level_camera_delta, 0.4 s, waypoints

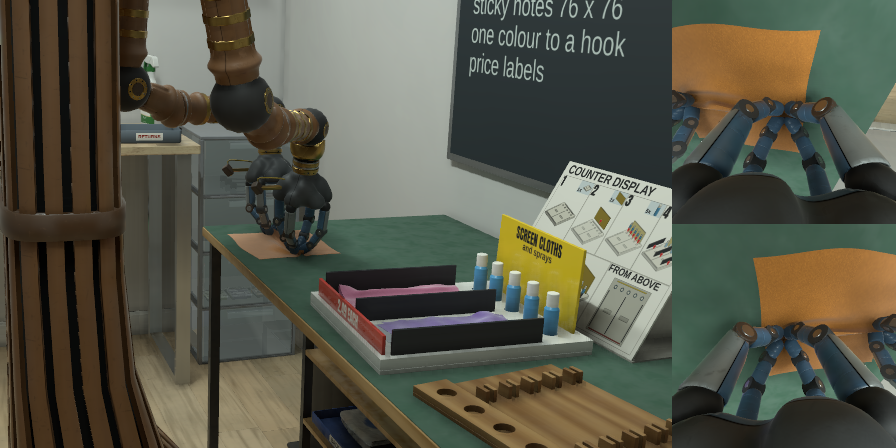R -67 528 2053, -7 98 16, 38 -12 92, 9, tips 0 -14 179, 13 0 179, 0 15 179, -15 0 179. L -135 528 2215, 6 99 -16, -92 12 37, 9, tips 0 15 178, 14 0 179, 0 -13 179, -14 0 179. Base. Camera 548, 1 23 97, 100 -4 0

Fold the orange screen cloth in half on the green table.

R501502499500500500491t500507500i489500500m500491499r503499500 L500502501500500500491t500492500i493500500m501510501r502500500 B500500500
